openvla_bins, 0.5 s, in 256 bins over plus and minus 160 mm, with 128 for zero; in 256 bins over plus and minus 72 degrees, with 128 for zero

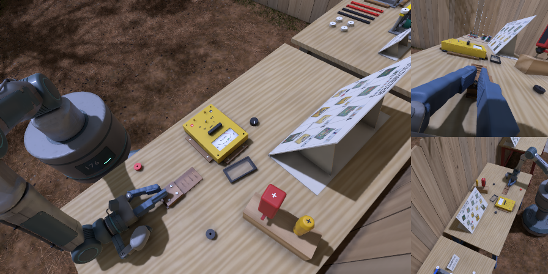R -137 174 695, 80 -50 34, 60 67 -44, 8. Base. Camera 697, -13 -53 -84

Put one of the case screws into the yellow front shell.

127 115 116 129 128 128 17 128 128 128
